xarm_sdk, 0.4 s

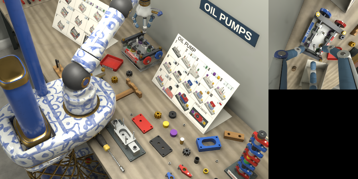R 588 304 197, -2 0 -100, -100 -3 2, 56, tips 0 -36 147, 31 18 147, -31 18 147. Base. Camera -211 -837 1236, 36 56 -74, 84 -54 1
arm.set_servo_cartesian([588.2, 304.3, 197.0, 179.1, 0.0, -88.3])
arm.set_gripper_position(335)
arm.move_thumb(0.0, -35.8, 146.5)
arm.move_index(31.3, 17.8, 146.8)
arm.move_middle(-31.4, 18.0, 147.1)
base.move(0.0, 0.0, 0.0)

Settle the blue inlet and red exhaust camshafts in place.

arm.set_servo_cartesian([580.9, 301.2, 239.7, 179.5, -0.3, -88.3])
arm.set_gripper_position(337)
arm.move_thumb(0.0, -36.3, 146.5)
arm.move_index(31.5, 18.3, 146.8)
arm.move_middle(-31.6, 18.0, 147.1)
base.move(-0.1, -0.1, 0.0)
